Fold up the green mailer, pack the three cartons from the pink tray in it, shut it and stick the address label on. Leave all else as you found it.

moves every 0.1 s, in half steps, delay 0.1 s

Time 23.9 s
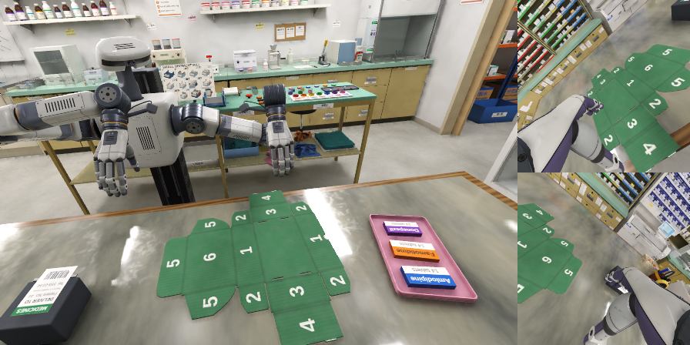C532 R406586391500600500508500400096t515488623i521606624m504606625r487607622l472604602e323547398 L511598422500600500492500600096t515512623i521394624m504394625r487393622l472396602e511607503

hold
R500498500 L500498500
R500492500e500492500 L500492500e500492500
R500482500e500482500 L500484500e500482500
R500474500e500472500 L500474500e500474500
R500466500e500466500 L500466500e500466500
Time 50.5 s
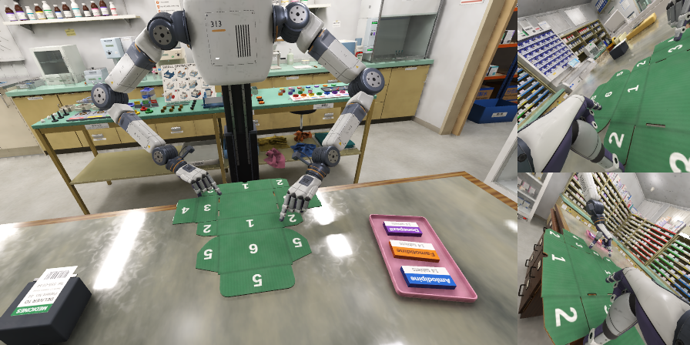C532 R448633431535591479579460454072t515487623i516605624m506543575r490540566l478539560e355552486 L523633398477594475564534569073t515513623i516395624m506456575r490460566l479461560e598552476

hold
Rt500502500
R500500500 Lt503498501
hold
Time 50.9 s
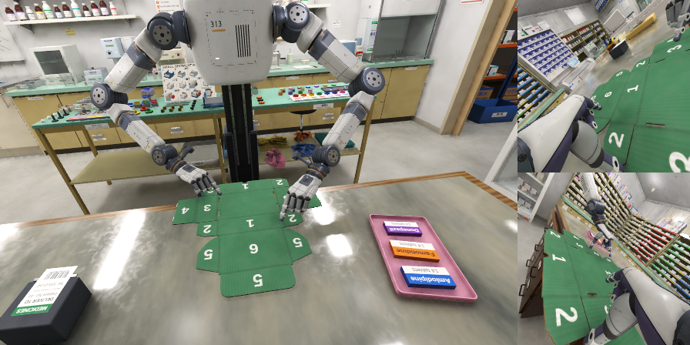C532 R448633431535591479579460454071t515488622i516605624m506543575r490540566l478539560e355552486 L523633398477594475565534569073t515513622i516395624m506456575r490460566l479461560e598552476

hold
Rt501502500
Rt501503501
Rt501503501 Lt503498501
R500498500t501505501i500499500 L499500499t503497501i500501500
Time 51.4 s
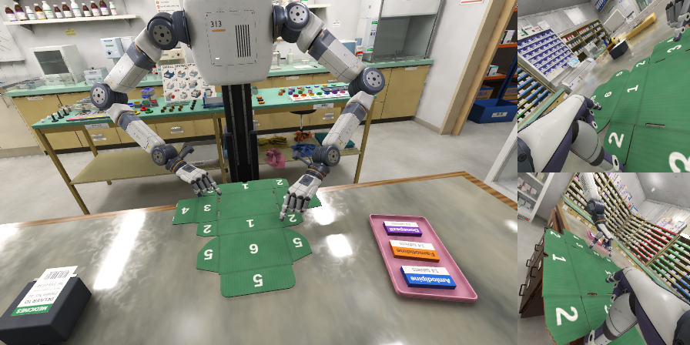C532 R448633431535591479579460454070t515489622i516605624m506543575r490540566l478539560e355552486 L523633398477594475565534569072t515513623i516395624m506456575r490460566l479461560e598552476

R499488501 L500494497t503496501
R497478503t501507502i500497501 L501484496t501496501i499502501
R497464503 L504472493t500496501i499502501
R496462496501500501500t500504502i500495501 L507470493501502501500t499496501i500505501
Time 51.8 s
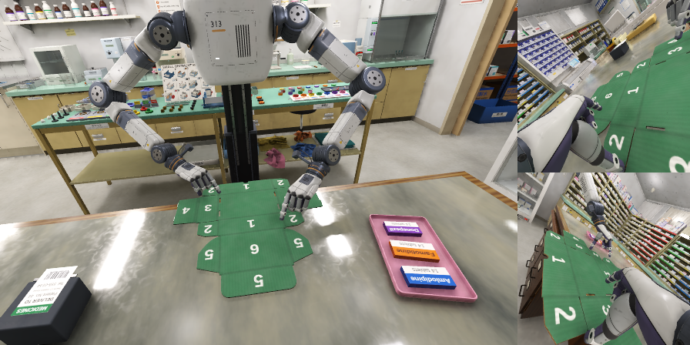C532 R447629431535591479579460454063t516495624i516603625m506543575r490540566l478539560e353549486 L523630398477594475564534569068t516509624i515396624m506456575r490460566l479461560e599550476

R495476476504500504500t499500501i499496501 L508482494504502498500t499497501
R499498458507500507500t499501500i499496501 L507498496507504496500t499495500i500505500
R500510445507498510500t500510501i500491502m501500498r500500499l500500499 L508508497508504494500i500500499
R502512443507498510500t500502499i500495500m501500500r501500500l501500500 L510510496508504494500t500496500
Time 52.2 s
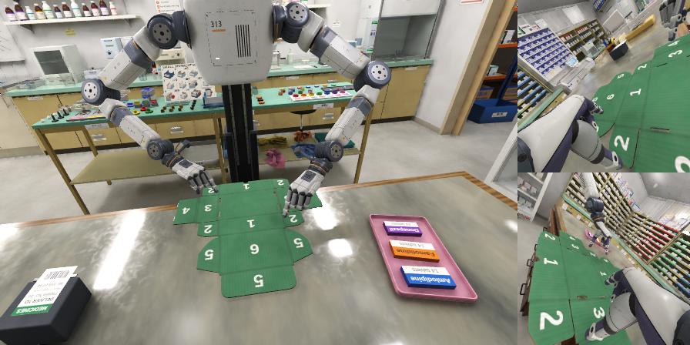C532 R447627425531593483581464453057t515498625i515597626m506543574r490540566l478539560e352547477 L525628397479595479567530568057t515503624i515406627m506456575r490460566l479461560e601545471

R500512445507498510500t500501499i500498499r500500501 L507510498507502496500t500497500
R502512449507498510500t500500499i500501499r500500501 L506510500507502496500t500495500i500503498
R500512448507498510500t500503500i500498500 L506510503508502494500t500494501i500498500m500500499l500500499
R502512446507498510500t500506501i500494501m500500499r500500499l500500499 L506510500508504494500t500499500i500493498m500501500l500501500
